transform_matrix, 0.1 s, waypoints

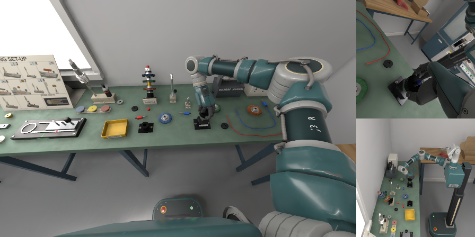R 509 -159 110, -1 -1 -100, -93 -37 1, 45, tips 19 19 125, 25 79 126, 7 79 126, -10 43 56, -22 42 51. Base. Camera 130 -8 563, 60 -3 -80, -5 -100 0
matrix: 0.367 -0.930 -0.005 0.509 -0.930 -0.367 -0.008 -0.159 0.006 0.008 -1.000 0.110; gripper: 0.045; thumb: 0.019 0.019 0.125; index: 0.025 0.079 0.126; middle: 0.007 0.079 0.126; ring: -0.010 0.043 0.056; little: -0.022 0.042 0.051
base: 0.000 0.000 0.000

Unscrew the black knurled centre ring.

matrix: 0.368 -0.930 -0.006 0.507 -0.930 -0.367 -0.016 -0.155 0.013 0.012 -1.000 0.110; gripper: 0.047; thumb: 0.018 0.016 0.125; index: 0.024 0.079 0.126; middle: 0.007 0.079 0.125
